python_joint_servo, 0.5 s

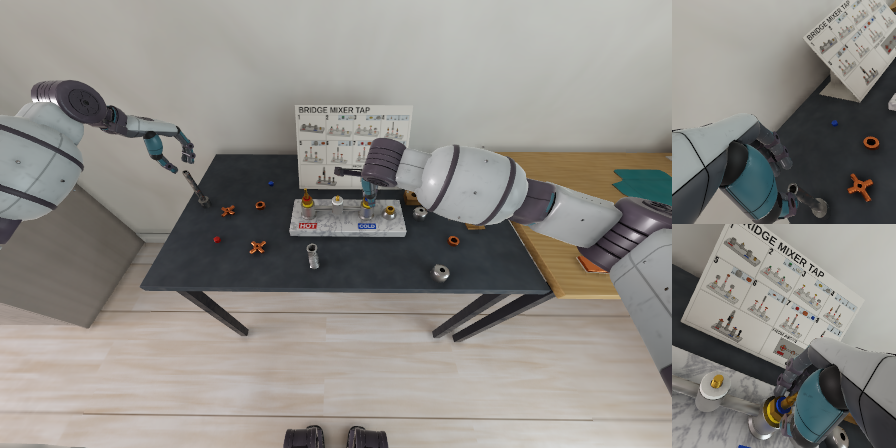R joints 90 41 -78 113 34 -87 81, 723 -98 891, 1 -1 -100, 98 -19 1, 16, tips 9 38 151, 35 75 154, 8 75 153. L joints 65 59 -24 88 71 -71 -10, 785 502 975, 0 0 -100, -93 36 0, 34, tips 21 -31 153, 34 -85 155, 9 -85 154. Torso joints 456. Base. Head 1 52. Camera 204 0 1407, 62 1 -78, 2 -100 0
right.servo_j([1.579, 0.712, -1.361, 1.974, 0.592, -1.518, 1.407])
right.gripper.move(0.016)
right.move_thumb(0.009, 0.038, 0.151)
right.move_index(0.035, 0.075, 0.154)
right.move_middle(0.008, 0.075, 0.153)
left.servo_j([1.141, 1.022, -0.418, 1.533, 1.235, -1.244, -0.182])
left.gripper.move(0.034)
left.move_thumb(0.021, -0.031, 0.153)
left.move_index(0.034, -0.085, 0.155)
left.move_middle(0.009, -0.085, 0.154)
torso.move(0.456)
base.move(0.000, 0.000, 0.000)
head.move(0.017, 0.901)

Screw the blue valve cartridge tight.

right.servo_j([1.582, 0.699, -1.361, 1.970, 0.594, -1.545, 1.427])
right.gripper.move(0.020)
right.move_thumb(0.009, 0.036, 0.151)
right.move_index(0.034, 0.077, 0.153)
right.move_middle(0.010, 0.078, 0.154)
left.move_thumb(0.022, -0.031, 0.153)
left.move_index(0.033, -0.085, 0.155)
